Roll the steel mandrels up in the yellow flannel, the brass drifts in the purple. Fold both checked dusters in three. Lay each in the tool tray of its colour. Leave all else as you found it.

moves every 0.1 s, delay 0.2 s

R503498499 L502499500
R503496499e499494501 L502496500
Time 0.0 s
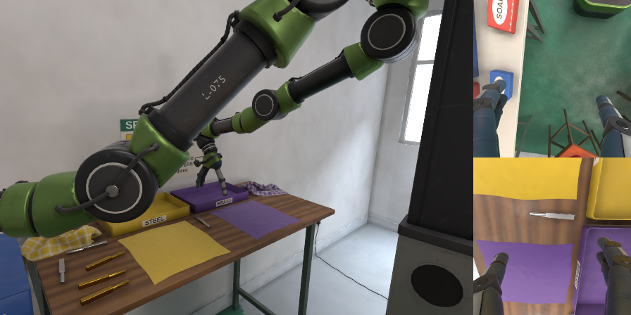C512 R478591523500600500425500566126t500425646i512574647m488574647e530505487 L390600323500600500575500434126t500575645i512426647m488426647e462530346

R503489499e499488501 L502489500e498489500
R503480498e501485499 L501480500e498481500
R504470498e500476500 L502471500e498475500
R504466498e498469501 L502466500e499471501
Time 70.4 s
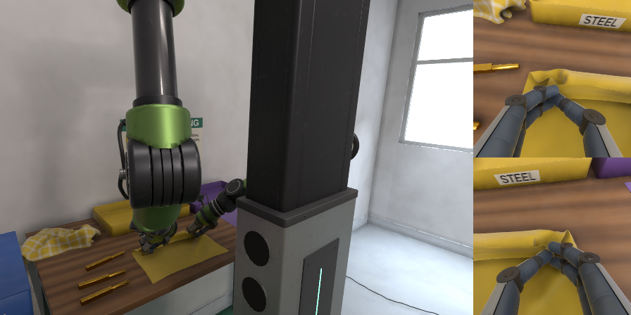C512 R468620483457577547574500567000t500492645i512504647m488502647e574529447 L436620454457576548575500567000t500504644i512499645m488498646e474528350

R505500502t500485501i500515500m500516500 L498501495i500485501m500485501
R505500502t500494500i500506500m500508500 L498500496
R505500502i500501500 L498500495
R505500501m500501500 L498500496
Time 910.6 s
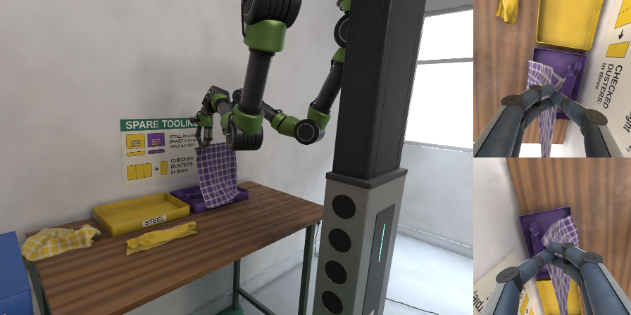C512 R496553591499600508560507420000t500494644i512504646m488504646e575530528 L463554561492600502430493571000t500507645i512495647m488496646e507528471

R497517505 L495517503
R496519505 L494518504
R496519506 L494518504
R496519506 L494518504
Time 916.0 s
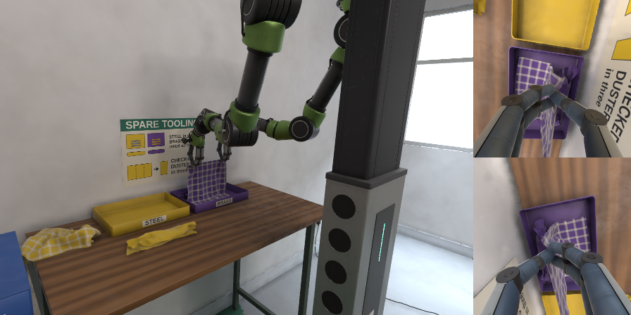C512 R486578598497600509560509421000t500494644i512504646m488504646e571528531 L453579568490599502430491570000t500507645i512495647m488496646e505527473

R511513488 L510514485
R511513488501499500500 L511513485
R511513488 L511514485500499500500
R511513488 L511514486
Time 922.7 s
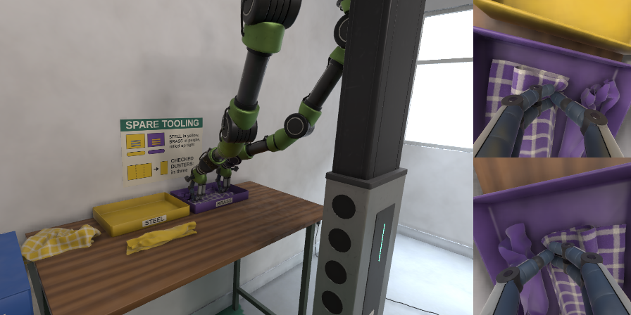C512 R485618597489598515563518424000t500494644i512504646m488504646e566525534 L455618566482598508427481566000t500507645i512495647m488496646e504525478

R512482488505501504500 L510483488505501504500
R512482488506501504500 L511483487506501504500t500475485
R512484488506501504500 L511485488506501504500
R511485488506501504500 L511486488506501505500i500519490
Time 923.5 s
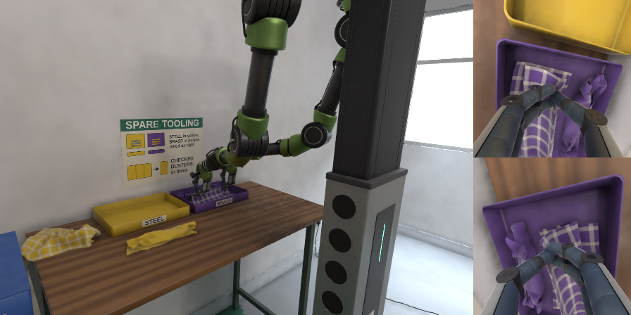C512 R491608591481595526560532426000t500494644i512504646m488505646e583533522 L460609559474594520430467564000t500507645i512495646m488496646e512532460

R512488487507500506500 L512489487506500506500
R513490487507500506500 L511491488507500506500
R513493486507500506500 L511494487507500506500
R513495486507501506500 L511497487506501506500
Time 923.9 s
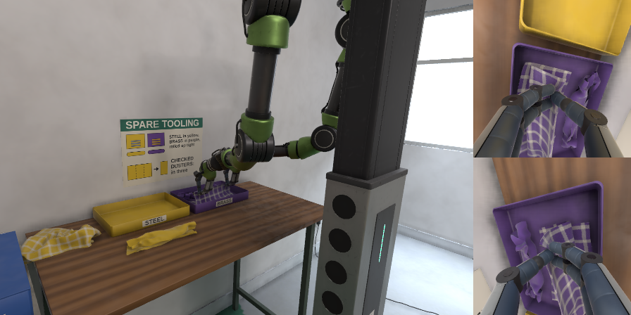C512 R494604587476591533557541429000t500494644i512504646m488505646e590534517 L464605556468591526433459561000t500507645i512495646m488496646e515534451

R514498486506501506500 L512499487506501506500
R514500485506502506500 L512500487506502507500
R513502486505502506500 L512501488505502506500
R512503487505502506500 L511502489505502505500
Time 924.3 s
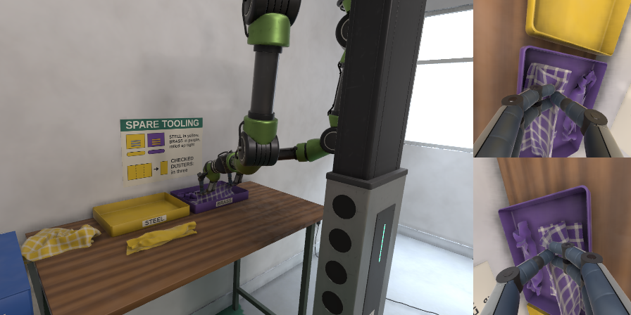C512 R499603582470586540553550431000t500494644i512504646m488505646e597535513 L467605552462586533437449559000t500507645i512495646m488496646e517535445

R510503489504501505500 L508502491504501504500
R507502492 L506502494503501503500
R505502495502500502500 L504502496
hold
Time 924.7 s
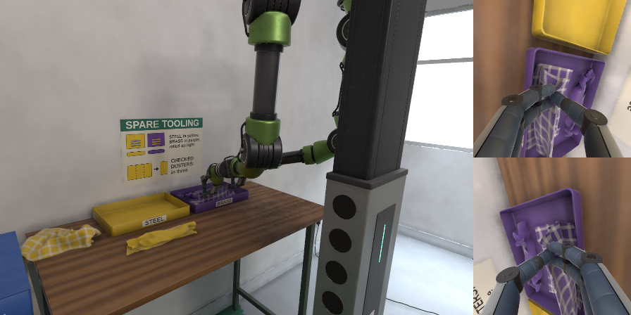C512 R501604579466583544549555433000t500494644i512504646m488504646e602535510 L469605549459583537440445558000t500507645i512495646m488496646e519535440

hold
hold
hold
R501500498499501500500 L501499499499500500500
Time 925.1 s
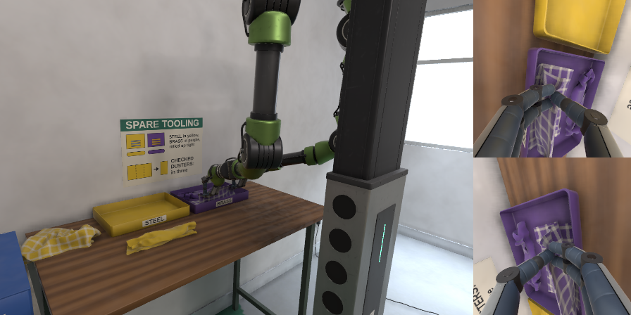C512 R501604579466583545549556434000t500494644i512504646m488504646e602535510 L470606549459583538440444558000t500507645i512495646m488496646e519535440

R502502498498501500500 L501500498498500500500
R502504497496501500500 L501500498497501500500
R503505498495501500500 L501501499496501500500
R502506498495501499500 L501501499495501499500
R502506499495501499500 L501502500495501499500
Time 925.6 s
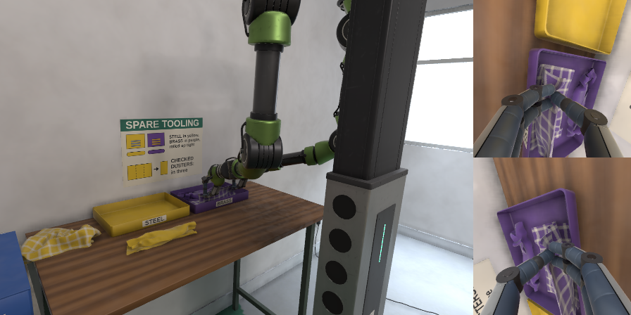C512 R502606578466584542548554431000t500494644i512504646m488504646e602535510 L470606549459584536441446560000t500507645i512495646m488496646e519535440

R501505500496501498500 L500503500495500499500
R499505501496500498500 L499503501496500498500
R497504504497499497500 L497504503497499498500
R494504507497499497500 L494504505497499497500
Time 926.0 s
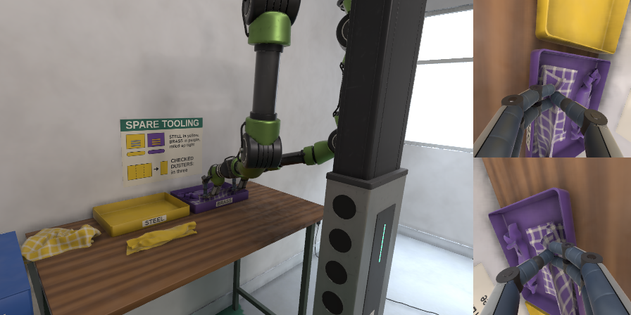C512 R502608578468587538549550428000t500494644i512504646m488504646e601535511 L470607549460586531440450563000t500507645i512495646m488496646e518535442

R491504509498499497500 L492505508498499497500
R490504511498499497500 L490505509498499496500
R490504512498499497500 L490506510
R490503512 L490505510499499497500
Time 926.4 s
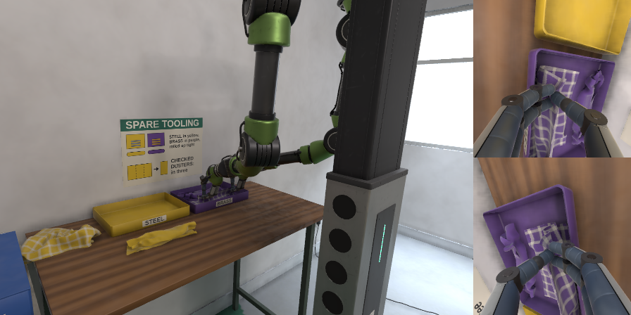C512 R500609581470589535551546427000t500494644i512504646m488504646e597535513 L468609551463588528438454564000t500507645i512495646m488496646e517535446

R490503511 L491505509
R490503510500499499500 L491504509
R491503510 L491505509500499500500
R491503510 L490504509500499500500
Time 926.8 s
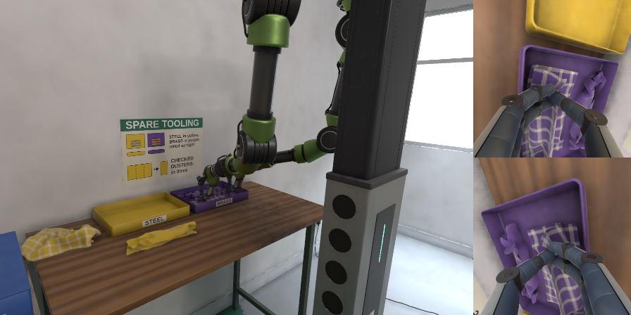C512 R496611585472590534553544427000t500494644i512504646m488504646e592535516 L465611555465590527437456564000t500507645i512495646m488496646e516534451

R491503510 L491504509
R491503509 L491503509
R492503509 L492503508
R492502508501500500500 L492502508501499500500
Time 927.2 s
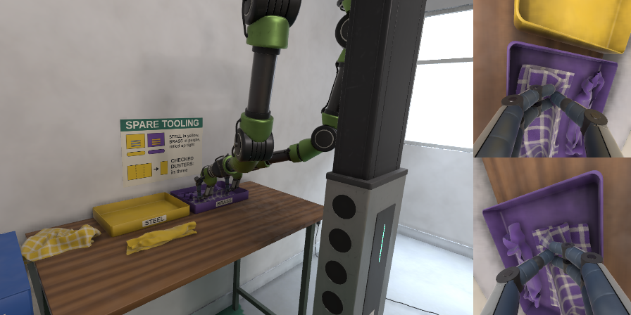C512 R493612588472590534553544428000t500494644i512504646m488504646e587534518 L462612558465590527436456563000t500507645i512495646m488496646e514533456

R492501508 L493502507
R493501507502499501500 L493502507502499501500
R493501508503499503500 L493501507503499503500
R494501508505500504500 L493501506504500504500
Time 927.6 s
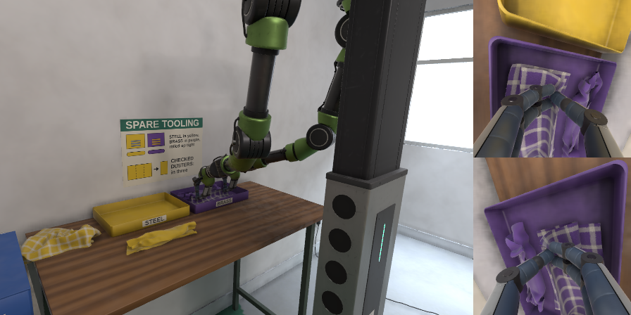C512 R490613591472589535554545429000t500494644i512504646m488504646e584533521 L459613561464589528436455562000t500507645i512495646m488496646e512532460

R495501507505500505500 L494500505505500505500
R495500506506500505500 L495500505506500505500
R496500504505500504500 L496501503505500504500
R497500503504500504500 L498501503504500504500
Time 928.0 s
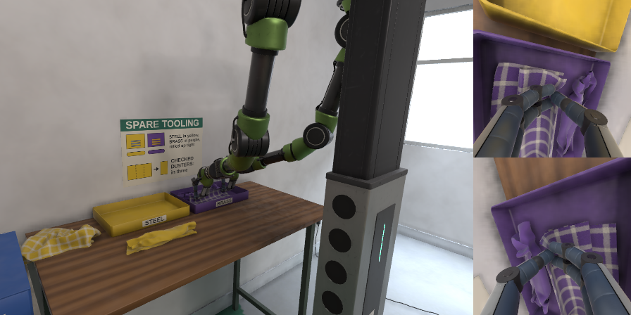C512 R488613594467586540551551431000t500494644i512504646m488504646e581532522 L457614563460586532438449559000t500507645i512495646m488496646e512531463

R499503500 L499503501
R501505499 L501505500
R502508497 L502508499
R502509497 L502509498
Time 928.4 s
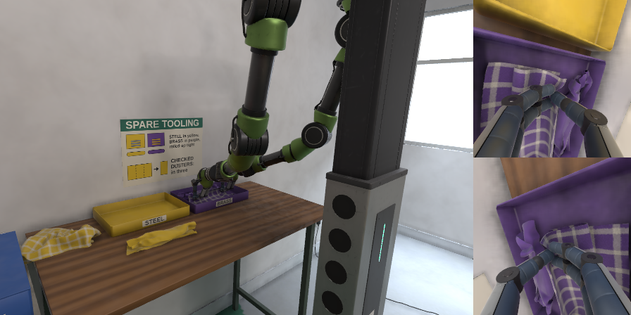C512 R487614594465584542550554433000t500494644i512504646m488504646e580532523 L456615564458584535439446558000t500507645i512495646m488496646e511531464

R502509497 L502508498
R502507497 L502507497
hold
R501501498500501500500
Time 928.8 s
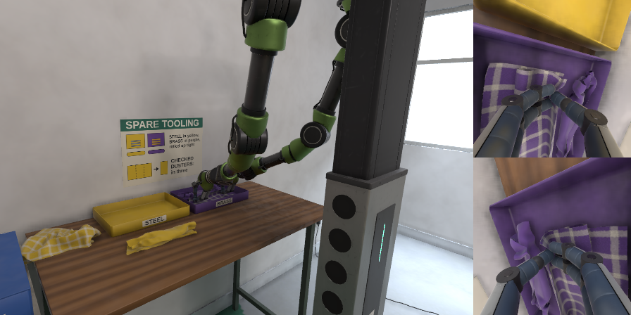C512 R488617594465584542550555433000t500494644i512504646m488504646e579532523 L457618564458584535439445558000t500507645i512495646m488496646e511530466

hold
hold
hold
hold
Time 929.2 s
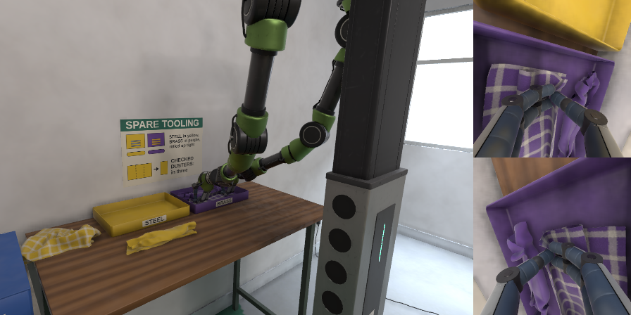C512 R488618593465584542549555432000t500494644i512504646m488504646e578532523 L457618563458584535439445558000t500507645i512495646m488496646e511530466

hold
hold
R502499499
hold
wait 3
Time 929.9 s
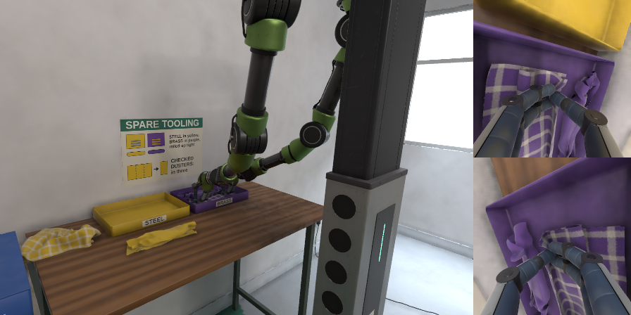C512 R488618593465584542549555432000t500494644i512504646m488504646e579532523 L457618563458584535439445558000t500507645i512495646m488496646e511530467

R501499500498500498500 L500499499498500499500
R501499500496500496500 L500499499496500497500
R501499500493500494500 L500499499493500494500
R500499499491499492500 L500500499491500491500
R500499499490499490500 L500500499490500489500
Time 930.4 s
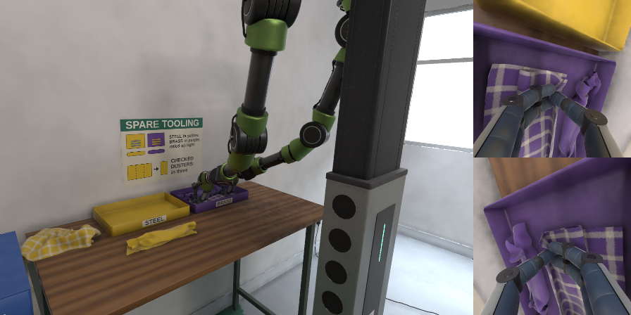C512 R489618593468586539551550430000t500494644i512504646m488504646e579532523 L457618563460586532438449560000t500507645i512495646m488496646e511530467

R500499499489499489500 L500500499489500489500
R501499500489500489500 L501499499489500489500
R501499499488500489500 L501500498488500489500
R501500498488499489500 L501500498488500489500
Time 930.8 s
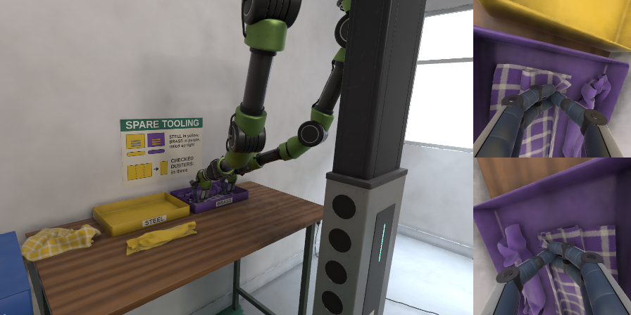C512 R489618593478593529556536426000t500494644i512504646m488504646e576531525 L457619563470593521433464565000t500507645i512495646m488496646e509529469

R501500498488499489500 L501499499488500489500
R502500498488499488500 L502500498488500489500
R502500498489500488500 L502499499489500488500
R502500498489500490500 L502500498490500489500
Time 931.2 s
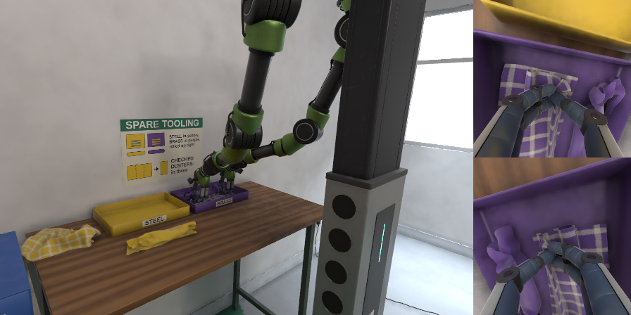C512 R489619593489598516560519422000t500494644i512504646m488504646e572529529 L458619563481598508430481568000t500507645i512495646m488496646e506527474

R502500497491500491500 L501499498491500491500
R502499498492500493500 L501500498492500493500
R501498498495500495500 L501499498494500495500
R502499498497500497500
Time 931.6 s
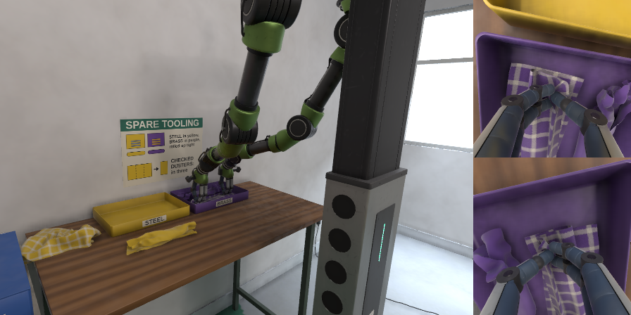C512 R490619592499600505561504421000t500494644i512504646m488504646e567526533 L458619562492600498428495570000t500507645i512495646m488496646e503524479

R501499499
hold
hold
L501499499
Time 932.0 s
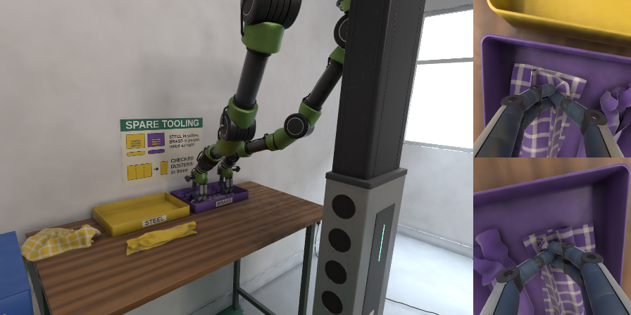C512 R490619592502600502561501421000t500494644i512504646m488504646e565525534 L458619562494600495428499570000t500507645i512495646m488496646e502523481

hold
R502498499 L501498499
R503495498501500501500 L501496498501500501500
R504492497502500502500 L503492496503500502500
R505489495504500503500 L504489494504500503500
R505486494505500504500 L505486493505500504500
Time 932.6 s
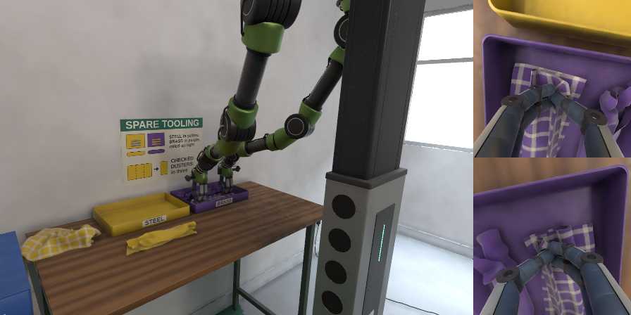C512 R490618591501600503561502421000t500494644i512504646m488504646e567526533 L459619562493600496428498570000t500507645i512495646m488496646e503524480

R507485493505501505500 L506485493505500505500
R507486493505501505500 L506486493505501505500
R507487493505501505500 L506487493505501505500
R507488493505500505500 L506488492505501505500
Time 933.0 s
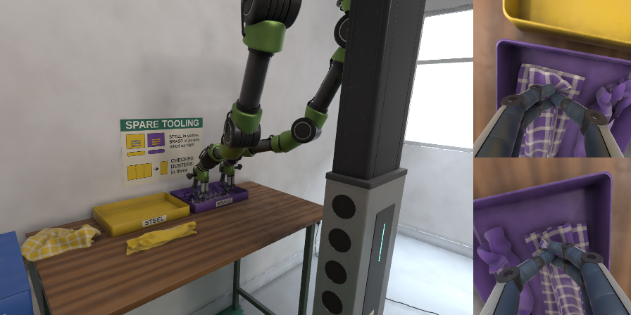C512 R492614590496600508560509421000t500494644i512504646m488504646e574529528 L460614560489599501429491570000t500507645i512495646m488496646e507528471

R508489492506500505500 L507489492505500505500
R508489492506500505500 L508489491505500505500
R509489491506501505500 L508489491505500506500
R509489491505501505500 L509490490505500506500
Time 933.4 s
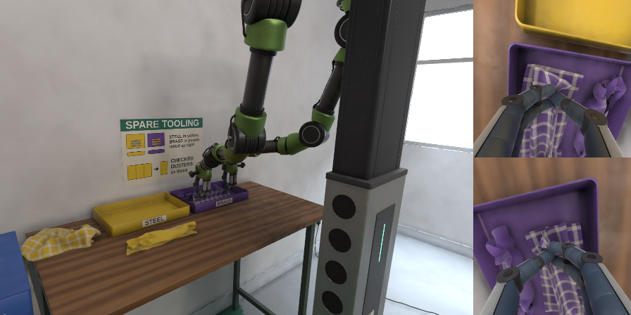C512 R494610587491599514560517421000t500494644i512504646m488504646e580532523 L462611558484598507430483569000t500507645i512495646m488496646e510531464

R510490490505500505500 L509490490506500505500
R509491490505500505500 L509491490506500505500
R509491490506500505500 L509491490506500505500
R509492490506500506500 L509492490505500505500
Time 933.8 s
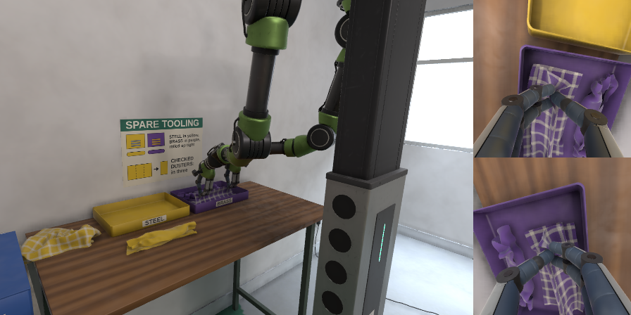C512 R496607585486597520558525422000t500494644i512504646m488504646e587534519 L464608555478597513431475568000t500507645i512495646m488496646e513533456

R509493490505500506500 L508493490505500505500
R509495491505500505500 L508494490505500505500
R508496492505500505500 L508496491506500505500
R508499492506501505500 L508498492506500506500
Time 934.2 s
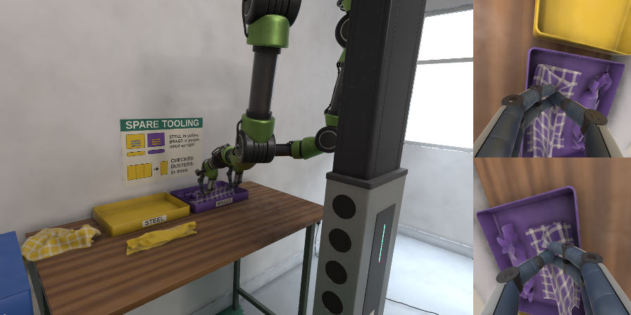C512 R499605582480595526556533424000t500494644i512504646m488504646e593535515 L467605552473594519433468567000t500507645i512496646m488496646e516534450

R508501492506501506500 L507501492506500506500
R507503492506500506500 L506503492506500506500
R507505493506500506500 L506506492506500506500
R505506495505500505500 L505507494505500505500
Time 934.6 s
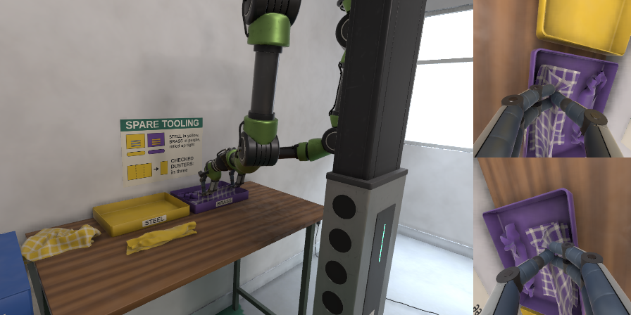C512 R501605580475591532554541426000t500494644i512504646m488504646e598535512 L469605550467591525435459564000t500507645i512495646m488496646e517535445

R503507497504500504500 L503508496504500504500
R499507501 L499507501
R494507506 L494507506
R490507511 L490507511
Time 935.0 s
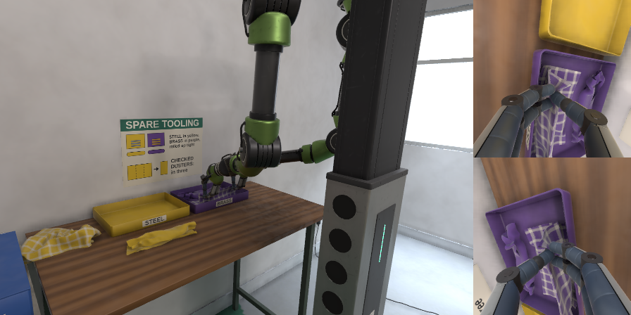C512 R502607579471588536552547428000t500494644i512504646m488504646e600535511 L470608549463588529437453562000t500506645i512495646m488496646e518535443

R488507514 L488508513
R488508514 L486508514
R487508515499500499500 L486508514499500499500
R488508513499500498500 L487507513
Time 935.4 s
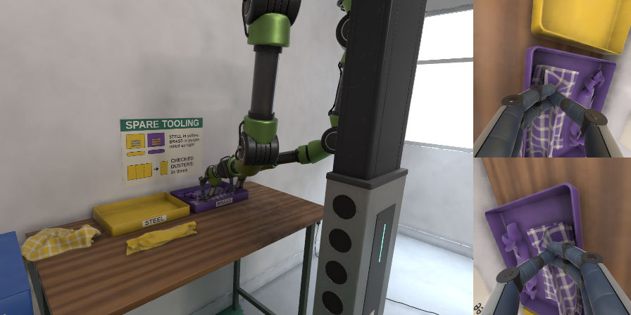C512 R498610583470588537552547429000t500494644i512504646m488504646e595535514 L466610553463588529437453562000t500506645i512495646m488496646e516535449

R489507512498500498500 L489507511498500498500
R491506509498500498500 L491506508497500497500
R494505506497500497500 L494505506497500497500
R497504504496500496500 L497504503496500496500
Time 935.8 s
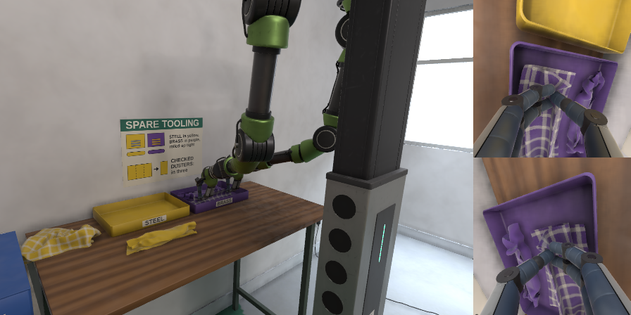C512 R494613587472590534553544428000t500494644i512504646m488504646e589534517 L462613558465590527436456563000t500506645i512495646m488496646e514533455

R499504502495500495500 L498504501495500495500
R499503501494500495500 L499503501494500495500
R499503501494500495500 L499504500494500495500
R500503501494500494500 L499503501494500495500
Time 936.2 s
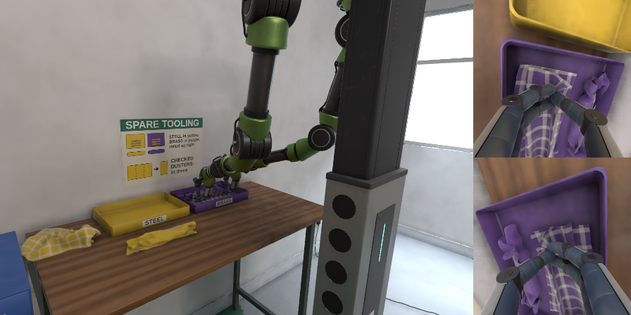C512 R493614588476592530555538426000t500494644i512504646m488504646e585533520 L462615558469592523435462565000t500506645i512495646m488496646e513533459

R500503501495500494500 L499503501495500494500
R500503501495500495500 L499503501495500494500
R500503501495500495500 L499503500495499495500
R499503501495500495500 L500503500495499495500
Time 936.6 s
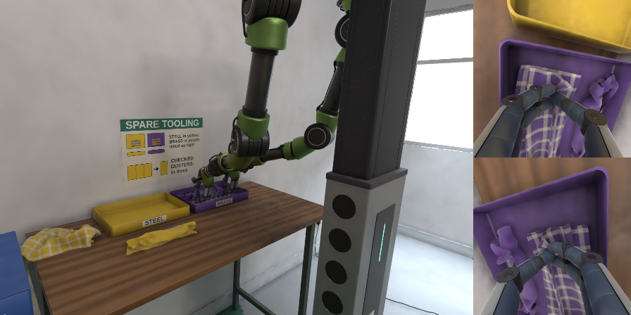C512 R493616588482596524557529423000t500494644i512504646m488504646e582533522 L461616559475595517432471568000t500507645i512495646m488496646e511532462

R499502500495500496500 L500502499495500496500
R500502500496500496500 L500501500496500496500
L499501500
R501500500498500498500 L500501499498500498500
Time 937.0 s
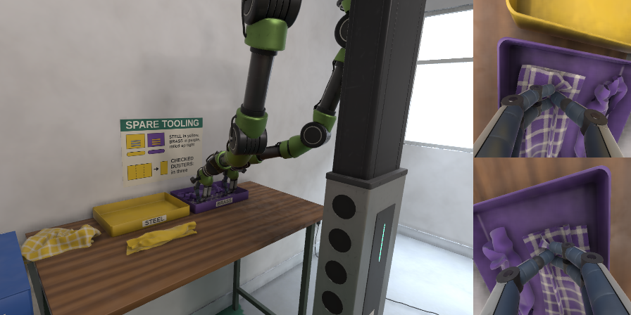C512 R493617589486597519558523422000t500494644i512504646m488504646e579532524 L461617559479597512431477569000t500507645i512495646m488496646e510531465

R501500499
hold
hold
hold
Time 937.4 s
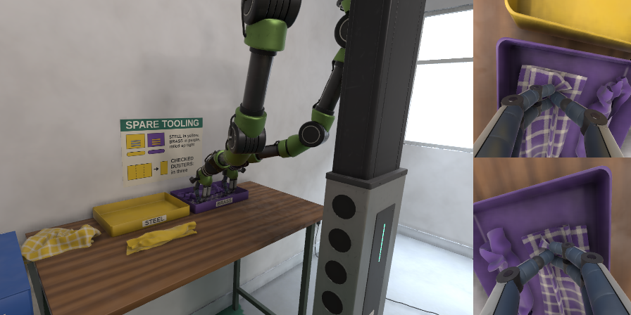C512 R493617589488598517559521422000t500494644i512504646m488504646e578531524 L461617559481598510431479569000t500507645i512495646m488496646e509530466

R501498499501500501500 L500498500501500501500
R500497500501500503500 L500496500503500502500
R500494500502499505500 L500494500504500503500
R501493500503499506500 L500492499506500503500
R501492500504500507500 L500492499506501504500
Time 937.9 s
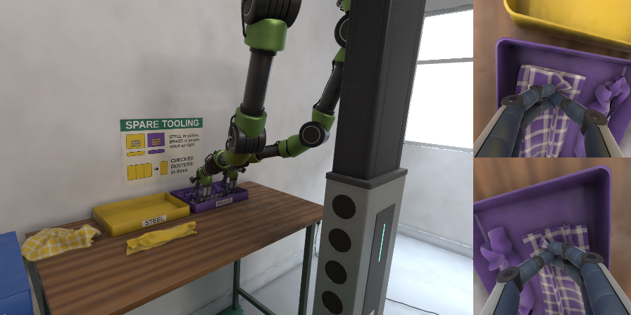C512 R493616589486597518558523422000t500494644i512504646m488504646e579532524 L461617559479597512431477569000t500507645i512495646m488496646e510531465

R500492501504500507500 L500492500507501504500
R500494501504500507500 L499493500507501504500
R499495501505500507500 L499495501507500505500
R499496501505500506500 L498496501506500505500
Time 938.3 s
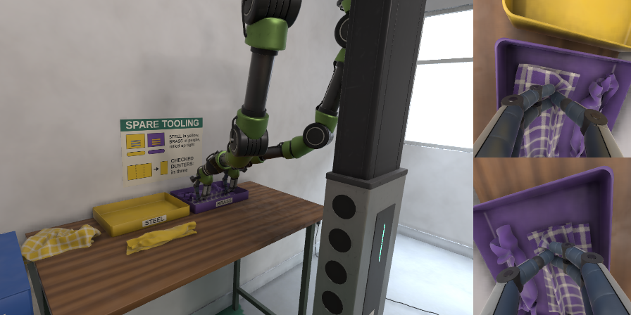C512 R492614589478595523556531424000t500494644i512504646m488504646e583533522 L461614559475595520433468567000t500507645i512495646m488496646e511532461

R499497501506500506500 L499496501506500505500
R499497501506500506500 L499497500506500505500
R499497501506500506500 L499497500506500506500
R499497501506500506500 L499497501506500506500
